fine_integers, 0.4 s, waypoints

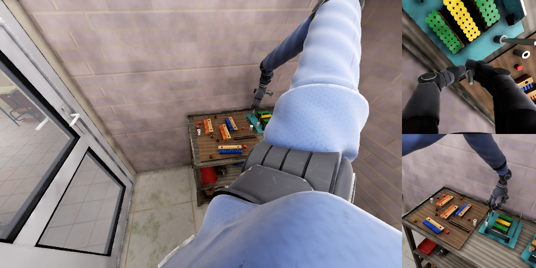R 437 -1045 109, 0 6 -100, -24 97 5, 5, tips 0 -18 175, 15 2 176, -15 17 177. Base. Head -46 44. Camera 110 -71 735, 49 -51 -71, -72 -69 0
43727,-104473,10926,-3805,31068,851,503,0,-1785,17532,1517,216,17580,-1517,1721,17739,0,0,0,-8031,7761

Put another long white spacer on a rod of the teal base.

43717,-104447,6146,-3798,31039,783,0,0,-1222,17306,1517,180,17560,-1517,759,17411,-2,2,1,-8027,7759
